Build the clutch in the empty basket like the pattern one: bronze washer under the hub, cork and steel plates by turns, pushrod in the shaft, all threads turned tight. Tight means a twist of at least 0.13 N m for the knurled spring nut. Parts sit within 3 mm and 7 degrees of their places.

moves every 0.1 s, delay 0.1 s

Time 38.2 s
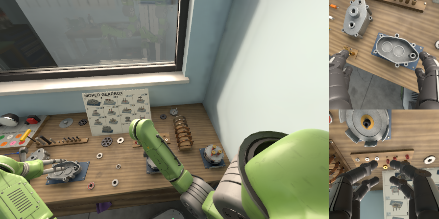C547 R483661337497593537400499494022t518481647i518519646m482519647r482482647e534638266 L367657297471591531590515542126t518574647i518426647m482426647r482574647e439627230

hold
hold
hold
hold
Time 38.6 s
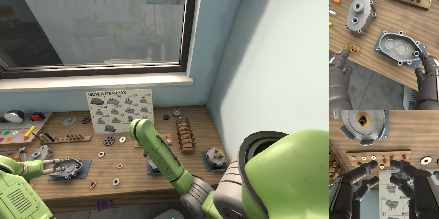C547 R484661337498593537400500494022t518481647i518519646m482519647r482482647e536638267 L367657297471591531590514542126t518574647i518426647m482426647r482574647e441627231

hold
hold
hold
hold
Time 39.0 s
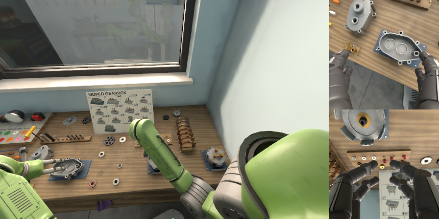C547 R484661337497593537400500494022t518481647i518519646m482519647r482482647e535638267 L367657297471591531590515542126t518574647i518426647m482426647r482574647e440627230

hold
R501499499i500501500m500501500r500499500
R504497504t500494500i500506500m500506500r500493500
R507494511501501500500t500489500i500512500m500512500r500488500
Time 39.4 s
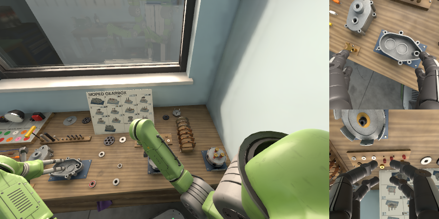C547 R484661337497593537400500494022t518481647i518519646m482519647r482482647e535638267 L367657297471591531590515542126t518574647i518426647m482426647r482574647e440627231

R515493525501503500500t500484500i500516500m500516500r500484500
R522494538502504500500t500483500i500518500m500518500r500482500
R528497548503505500500t500485500i500516500m500516500r500484500
R531498553503506500500
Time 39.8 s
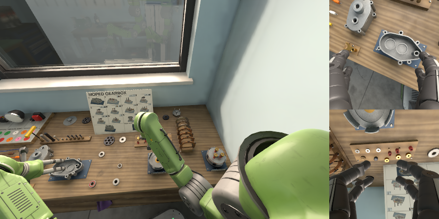C547 R490658347499592538400500497054t518464647i518534647m482534647r482466647e534637271 L367657297471591531590515542126t518574647i518426647m482426647r482574647e440627231

R532499555503506500500
R532499555503506500500
R532499555504505500500
R532499555504505500500
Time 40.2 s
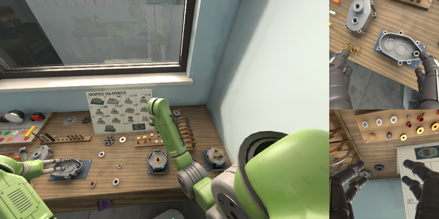C547 R503658370502591541400500506073t518455647i518545647m482545647r482456647e533636283 L367657297471591531590515542126t518574647i518426647m482426647r482574647e440627231

R532502555504506500500
R532505555504506499500
R531509555504506499500
R530510555504506500500
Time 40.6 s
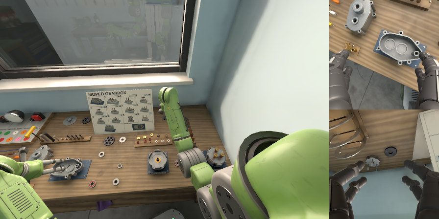C547 R516659394506589545401500514073t518455647i518545647m482545647r482455647e533633298 L367657297471591531590515542126t518574647i518426647m482426647r482574647e440627230

R529512552504505500500
R527515547503505499500
R520523535503504499500
R512530522
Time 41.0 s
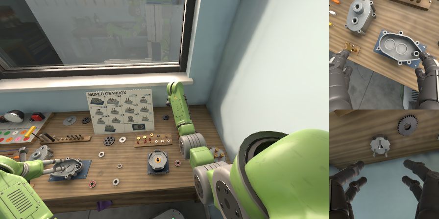C547 R529665416511588547402500522073t518455647i518545647m482545647r482455647e536627312 L367657297471591531590515542126t518574647i518426647m482426647r482574647e440627230

R506534509
R501532501
R499523498
R499512498
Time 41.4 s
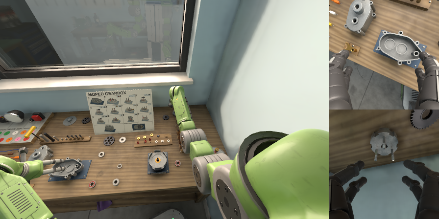C547 R533678422512587548403501523073t518455647i518545647m482545647r482455647e537627315 L367657297471591531590515542126t518574647i518426647m482426647r482574647e440627230

hold
hold
hold
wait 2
R500499498
